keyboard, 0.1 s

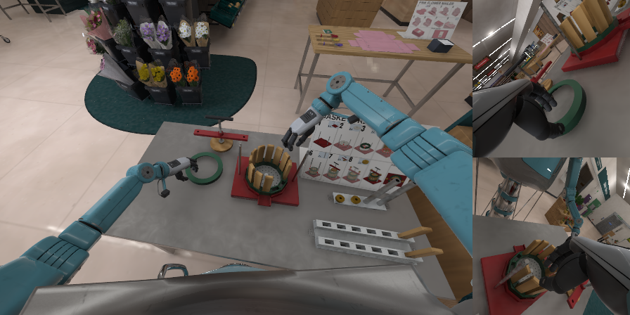R 209 469 412, -4 100 0, -92 -3 -38, 21, tips 15 28 125, 24 65 126, 6 65 126. L -200 642 397, 15 97 18, -62 23 -75, 36, tips 15 -22 124, 24 -72 125, 7 -72 125. Base. Head -3 53. Camera 695, 0 80 60, 100 0 0

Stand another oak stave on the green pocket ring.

R> d15 r14 s10 q1
